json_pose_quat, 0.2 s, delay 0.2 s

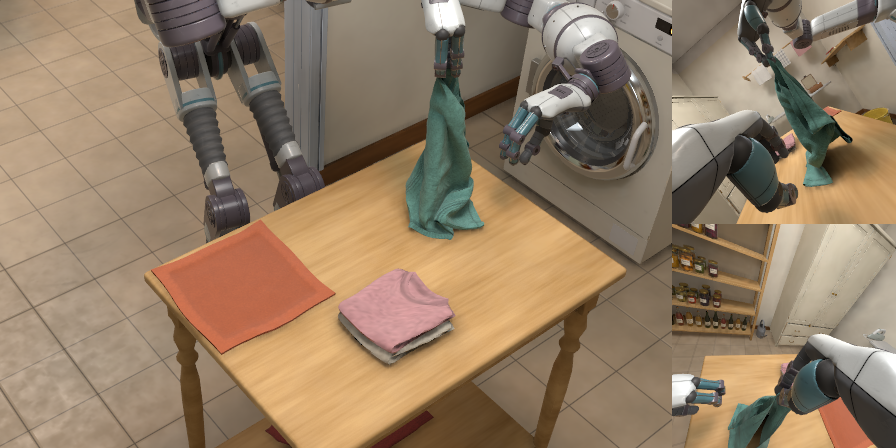R 686 146 1140, 8 15 -99, 92 -40 1, 0, tips 20 52 153, 30 63 155, 4 59 153. L 742 298 929, 14 -50 -85, -20 83 -52, 45, tips 21 -25 153, 30 -90 154, 6 -91 154. Base. Camera 1913 -742 2073, -66 36 -66, 45 89 3
{"right": {"position": [0.686, 0.146, 1.140], "rotation": [0.043, -0.832, -0.548, -0.075], "gripper": 0.000, "thumb": [0.020, 0.052, 0.153], "index": [0.030, 0.063, 0.155], "middle": [0.004, 0.059, 0.153]}, "left": {"position": [0.742, 0.298, 0.929], "rotation": [0.041, -0.118, 0.956, -0.267], "gripper": 0.045, "thumb": [0.021, -0.025, 0.153], "index": [0.030, -0.090, 0.154], "middle": [0.006, -0.091, 0.154]}, "base": [0.000, 0.000, 0.000]}

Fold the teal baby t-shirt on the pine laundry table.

{"right": {"position": [0.686, 0.145, 1.140], "rotation": [0.043, -0.832, -0.548, -0.074], "thumb": [0.026, 0.090, 0.134], "index": [0.028, 0.036, 0.141], "middle": [0.007, 0.049, 0.148]}, "left": {"position": [0.721, 0.286, 0.929], "rotation": [0.055, -0.176, 0.939, -0.291], "gripper": 0.046, "thumb": [0.022, -0.025, 0.153], "index": [0.030, -0.091, 0.154]}}
